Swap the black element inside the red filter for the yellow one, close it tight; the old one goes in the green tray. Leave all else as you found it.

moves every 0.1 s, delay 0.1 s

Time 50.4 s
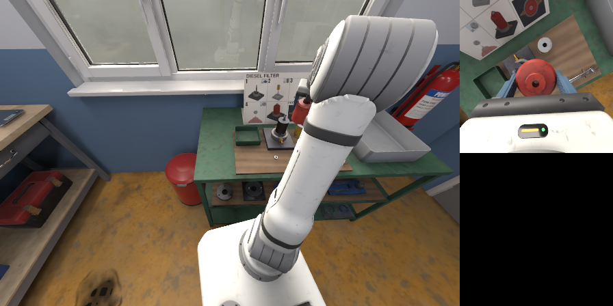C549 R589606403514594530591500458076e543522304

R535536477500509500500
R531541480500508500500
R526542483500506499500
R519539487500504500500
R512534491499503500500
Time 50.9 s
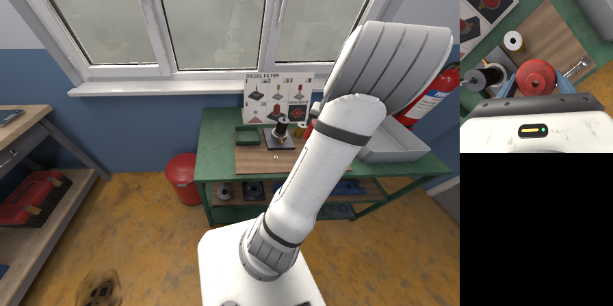C549 R605626393518594528584500446076e551525308

R506527495
R502520498500501499500
R501510499
hold
hold
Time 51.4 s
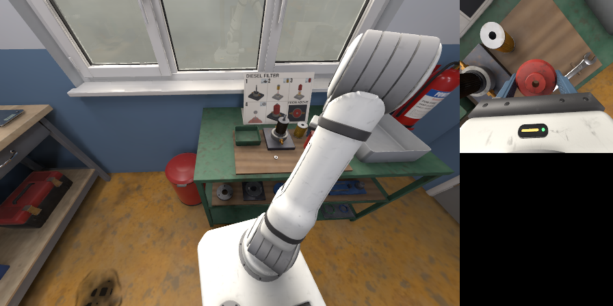C549 R607637391519594527583499444076e554527311

hold
hold
R499507500
R499515500
R500518500
R500513500
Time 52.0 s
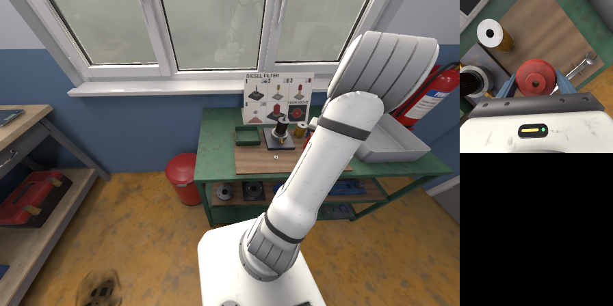C549 R607641391519594527583499444076e555528314

R500510499
R500509500500500501530
R500506500
R500501500500500500500
hold
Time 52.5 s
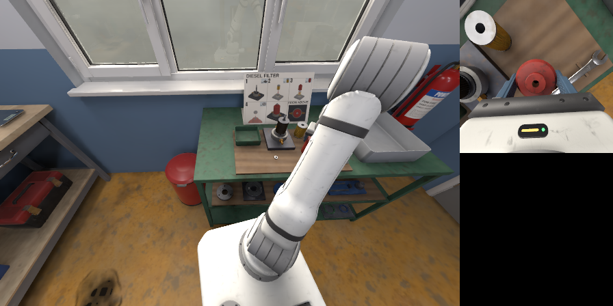C549 R607645391518595527583500444083e557530315

hold
hold
hold
hold
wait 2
R497487496
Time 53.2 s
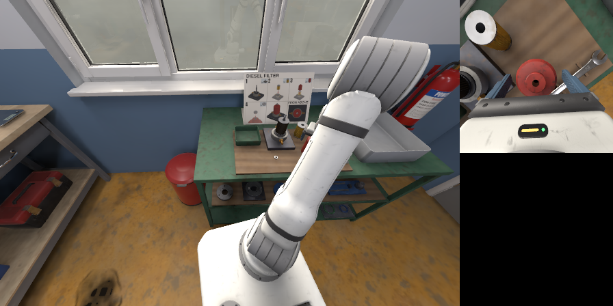C549 R607645391519594527583500444106e557530316

R493473493
R486457492500498500500
R480452494500497500493
R474450500500495500500
R467453506500494500486
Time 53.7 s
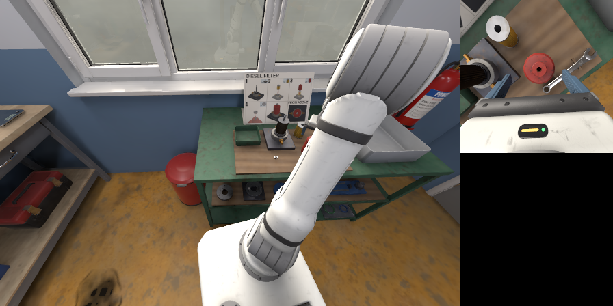C549 R601628388518594528584500446106e547523304

R461461515500491500500
R457470522500489500494
R456481529500488500500
R457491532500489501500
R462500531500490501500
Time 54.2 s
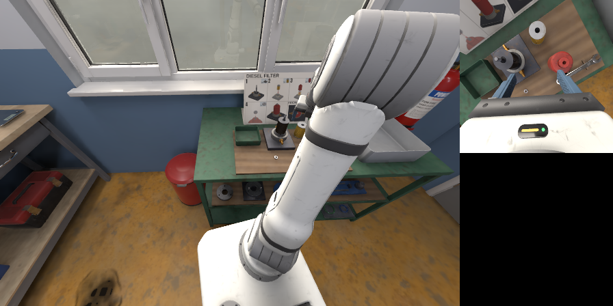C549 R581612398514594530592499461086e540521301

R469506528500492501500
R479509521500494500500
R487510515500496500500
R494507507
R498502503
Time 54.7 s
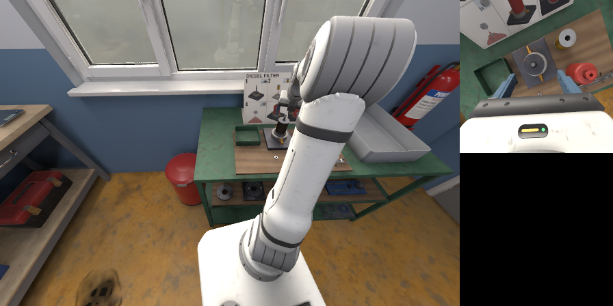C549 R568616409510595531596499472086e539523308

hold
hold
hold
R501509503
R502519506
R503528510
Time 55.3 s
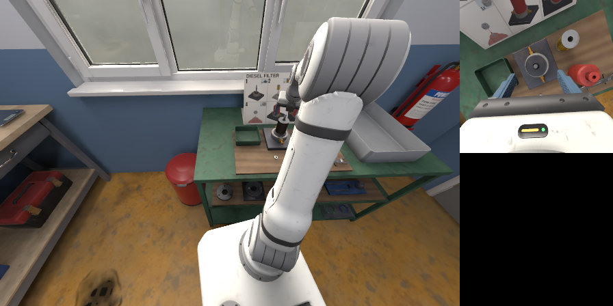C549 R569618410510594531596500472086e540524311

R503529511500500500493
R503528509
R503525508501500500490
R502520506
R501515505
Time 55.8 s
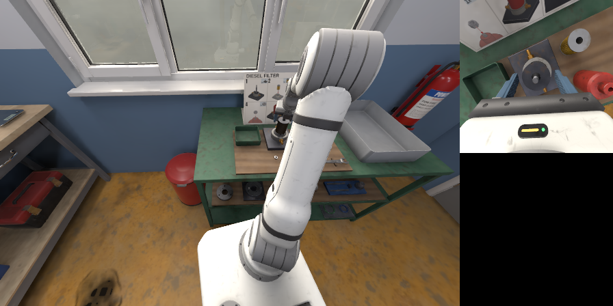C549 R570632415510594532596500472076e542528320

hold
R500502501
hold
R500500500500500500476
hold
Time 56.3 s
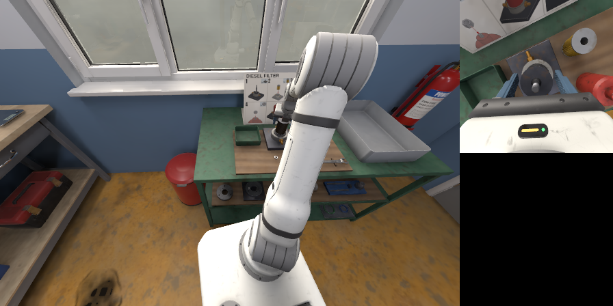C549 R570634416510594532596500472076e543529321

hold
hold
hold
hold
hold
